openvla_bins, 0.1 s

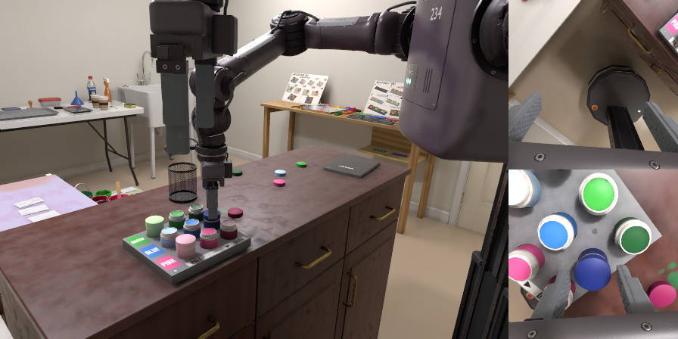R -98 89 854, -3 95 31, -18 -31 93, 49. L -66 -45 399, -3 95 32, 8 -32 95, 110. Base. Camera 429, 3 -95 -32

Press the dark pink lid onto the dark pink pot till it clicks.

132 120 134 128 128 128 139 128 128 128 128 128 128 255 128 128 128
